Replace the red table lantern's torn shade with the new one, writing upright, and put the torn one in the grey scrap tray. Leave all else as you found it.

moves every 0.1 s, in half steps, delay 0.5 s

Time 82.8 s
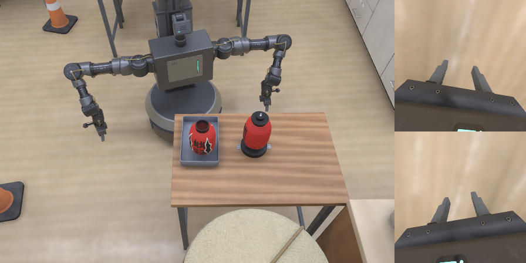C555 R331961564488599493450500586051e314846602 L613966628513599501507500400057e626851664

L419508411499504504500
L416510414501504504500
L414510418501504503500
L411512421501504503500
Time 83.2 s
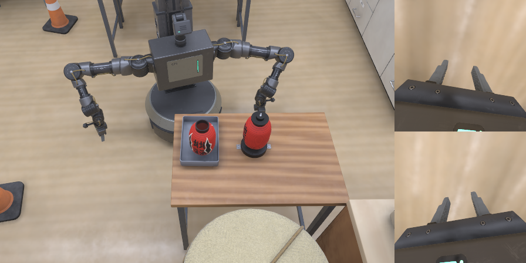C555 R331961564487599493450500586051e314846602 L600967609511599501505501400057e627857641

L408514422499506504500e440526391
L408516424
L409518426499504504500
L407520428499504504500
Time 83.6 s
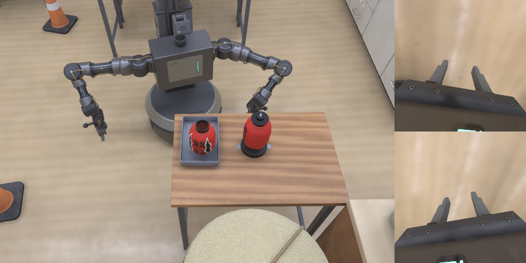C555 R331961564487599493450500586051e314846602 L587968594509600501503500400057e622863618

L405526433501504504500
L402530434501504503500
L403534437499504502500e410532431
L403538439499504504500e409532439
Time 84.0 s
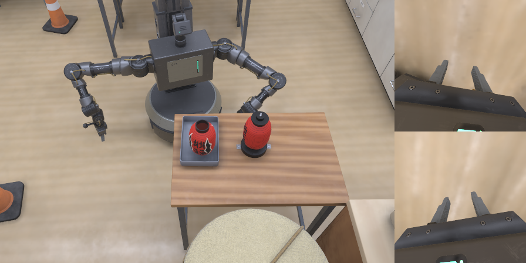C555 R331962564487599493450500586051e314846602 L570971578506600501500501400057e611869597

L405544444499504504500
L408552449499504504500
L412560455499504504500
L420568462499504504500
